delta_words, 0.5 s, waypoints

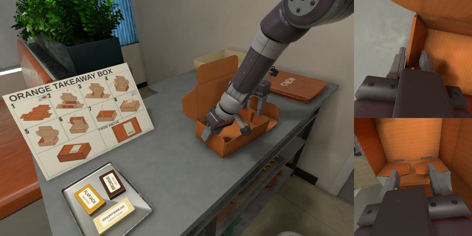R 275 414 657, 1 100 -1, -61 1 79, 61. L 90 451 544, -33 91 23, 82 16 54, 33. Base. Camera 498, -4 56 83, 100 7 0

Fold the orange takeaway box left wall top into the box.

R right 2 down 11 near 2 tipnear 1 open 1 L left 8 down 7 near 5 tipaway 9 cw 2 tipleft 7 close 1 B500500500
